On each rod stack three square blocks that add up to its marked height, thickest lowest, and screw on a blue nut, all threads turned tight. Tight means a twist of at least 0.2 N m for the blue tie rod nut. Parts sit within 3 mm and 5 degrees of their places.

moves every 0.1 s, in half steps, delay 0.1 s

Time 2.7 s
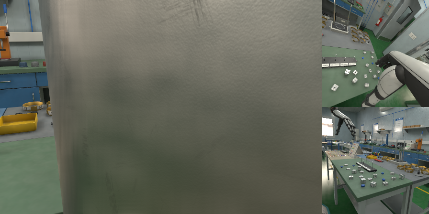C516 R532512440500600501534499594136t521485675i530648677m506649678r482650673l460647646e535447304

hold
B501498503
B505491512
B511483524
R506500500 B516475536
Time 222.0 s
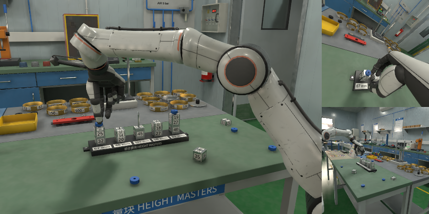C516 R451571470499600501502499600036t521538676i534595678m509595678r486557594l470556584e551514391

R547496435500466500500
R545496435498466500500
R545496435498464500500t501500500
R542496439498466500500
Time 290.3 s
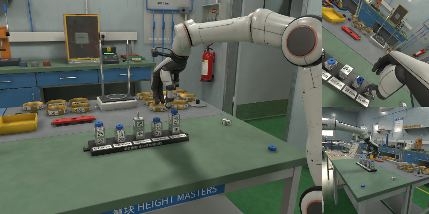C516 R509569510500600500458500591051t521531676i534602678m509602678r486557594l470555585e580505394

R595498549502496500500
R597498551502496500500
R597498551500496500500
R599498551500496500500
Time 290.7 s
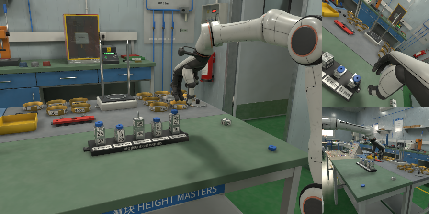C516 R527569520500600500455500589051t521531676i533602678m509602678r486557594l470555585e583505396

R599498551500496500500
R599498551500494500500
R597500551
R595504549502496500500
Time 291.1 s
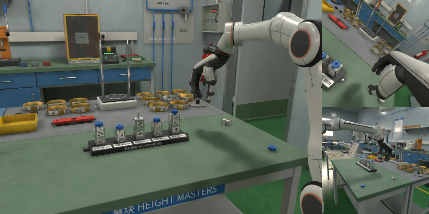C516 R551569533500600500451500587051t521531676i533602678m509602678r486557594l470555585e588508405

R593518549502496500500
R591536547500496500500
R579560540
R566574533500498498500
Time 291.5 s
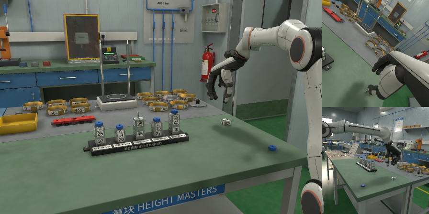C516 R570577543499600499448500585051t521531676i533602678m509602678r486557594l470555585e593512415

R546582523502498498500
R529578514
R514556505502500500500
R502534498
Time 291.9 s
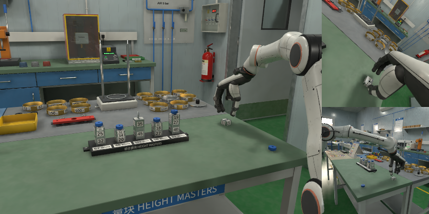C516 R577593547500600500447500585051t521531676i533602678m509602678r486557594l470555585e596516420

R500514496
hold
hold
hold
hold
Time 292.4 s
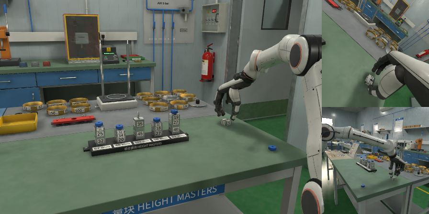C516 R577595547500600500447500585051t521531676i533602678m509602678r486557594l470555585e596515420

hold
hold
R496498500
hold
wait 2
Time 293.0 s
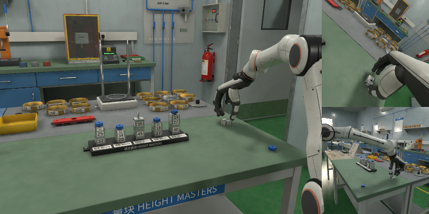C516 R577595547500600500447500585051t521531676i533602678m509602678r486557594l470555585e595515420

R500500496
R500504496
R502512496
R502518498
R500520498
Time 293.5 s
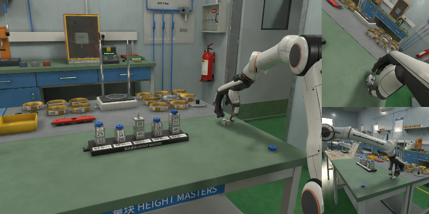C516 R577598547500600500447500585051t521531676i533602678m509602678r486557594l470555585e595516420

R500518498t500502500i500498500m500497500
R500512498t500508500i500493500m500491500
R500508498t500511500i500489500m500488500
Rt500510501i500490501m500495500
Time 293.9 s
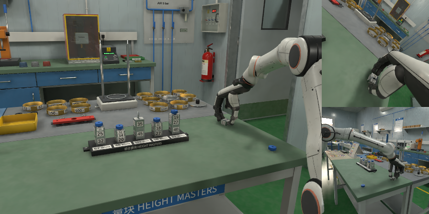C516 R577601546500600500447500585036t521537676i534596678m509594678r486557594l470555585e595516420

Rt500502500i500496500m500496499
Rt501504498m500496498r500500499
Rt502518494i499492497m499489496r500500496l500501497
Rt503531490i498486495m499484494l501500496
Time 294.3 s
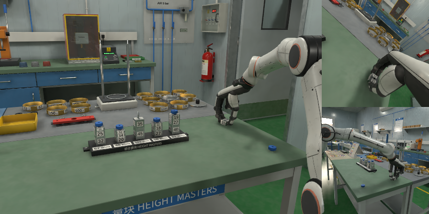C516 R577601546500600500447500585031t521540676i534592678m509592677r486557593l470556584e595516420

Rt504536487i498483494m499482493r500500496l501501496
R500496498t504537487i498482494m499482493r500500496l501501496
R492486493r500500496
R481474489500502500500r500501496l500501497
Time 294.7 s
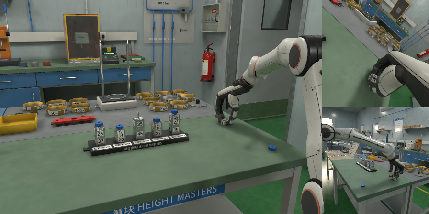C516 R577601546500600500447500585029t521541676i534591677m508591677r486557588l470557579e595516420

R461452479t503535488i497484495r500501496l500501497
R446436470500502500500t503532490i497485496m500484494r500501496l500501497
R440426466500504500500t503530490i498486496m500485494r500501496l500501497
R438424464t502527491i498487496m500486494l500501497
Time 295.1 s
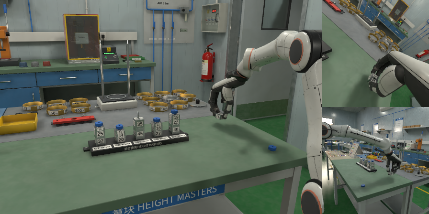C516 R566589541500600500449499586029t521541676i533592678m509591678r486558582l469558575e592511413

R434422463500502500500t502524492i499488496m499487495r499501498
R432422463500504498500t502523493m499488495r499502498
R431428461498504500500t502522494i499489497
R429434461498504500500t502524493i498488497m500487495r500502499l500500499
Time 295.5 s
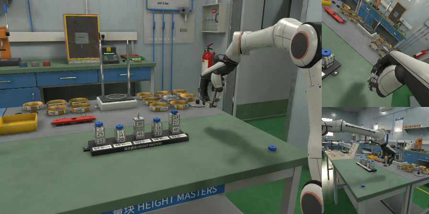C516 R551573533500600500452500587029t521541676i534591678m509591678r486560580l469559573e588508404

R423448456t502526492
R415460454500504500500
R413478452500504500500
R415492452498504500500
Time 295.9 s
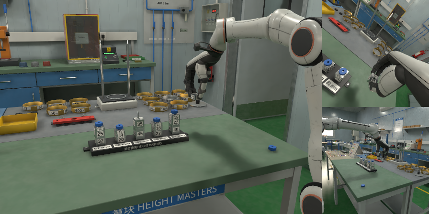C516 R533564523500600500455500589029t521541676i533591678m509591678r486561579l469559572e585506398

R411498450498504502500
R413496450500504502500
R411496450
R413496450500504500500t502525492
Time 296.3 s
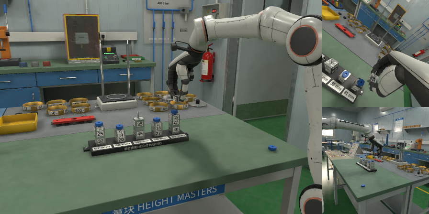C516 R514564513500600500457500590029t521541676i533591678m509591678r486561579l469559572e581505394

R411498450
R413496452500504502500
R415498452500504502500t502527492i498487496
R417498452500504500500m499486495
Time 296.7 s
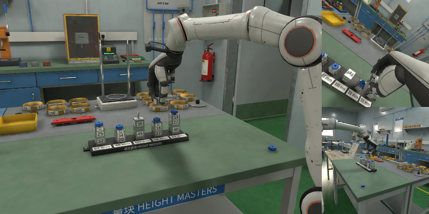C516 R496564504500600500460500592029t521541676i533591678m509591678r486561579l469559572e577505394

R425500457500504500500
R440502466
R460506475498502502500
R477506484t502525492i499488496m499487495
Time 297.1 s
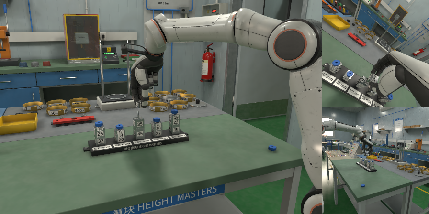C516 R480566495500600500463500593029t521541676i533591678m509591678r486561579l469559572e570507394

R492506493
R502502498
Rt502526492
Rt502527491i498487496m500486494
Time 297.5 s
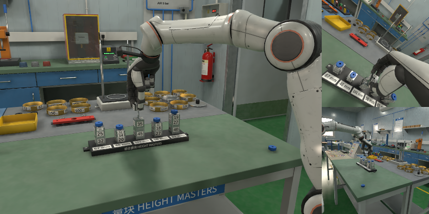C516 R479567494500600499463500593029t521541676i534591678m509591678r486561579l469559572e570507394

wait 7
R504496498
hold
R504496500502500500500
hold
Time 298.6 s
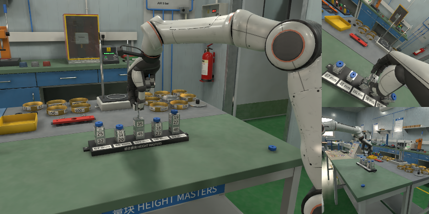C516 R479567494500600500463500593029t521541676i534591678m510591678r486561579l469559572e570507394

hold
R502498498500500498500
R502500498502500498500
R502502500504500498500
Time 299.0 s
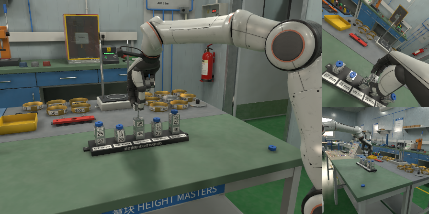C516 R479567495501600501463500593029t521541676i534591678m510591678r486561579l469559572e570507394

R502500500504500498500
hold
hold
hold
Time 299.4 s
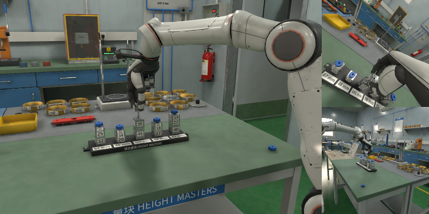C516 R479568495502600502463498593029t521541676i534591678m510591678r486561579l469559572e570507394

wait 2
R502498498500496500500
R502500496500494500500
R504502498
R504504498
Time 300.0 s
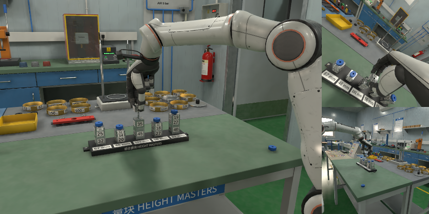C516 R479569495502600503461498592029t521541676i534591678m510591678r486561579l469559572e570507394

R502508498500500502500
R502510498
R504510498
R504510498
